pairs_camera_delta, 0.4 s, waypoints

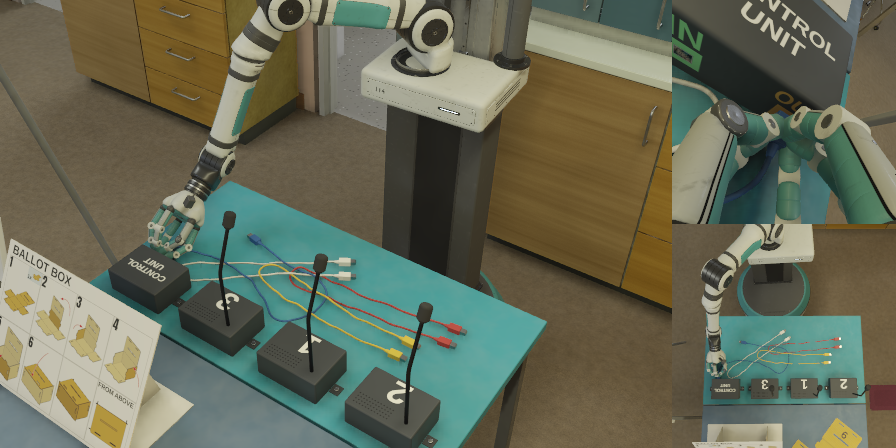R -406 60 1900, -49 84 -21, -68 -22 70, 6, tips 0 -10 143, 7 -2 142, 5 8 143, -4 14 145, -15 -11 143. Base. Camera 2053, -1 -78 -63

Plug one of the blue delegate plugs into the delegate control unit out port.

position x=+0 y=+1 z=+1 rotation rx=-0.9 ry=-0.3 rz=+0.5 grip=-6 thumb thumb_x=+0 thumb_y=-1 thumb_z=-2 index index_x=-2 index_y=+1 index_z=-5 middle middle_x=-2 middle_y=-4 middle_z=-6 ring ring_x=+3 ring_y=-9 ring_z=-9 little little_x=+6 little_y=+7 little_z=-6 | base forward=+0 left=+0 turn_left=+0.0
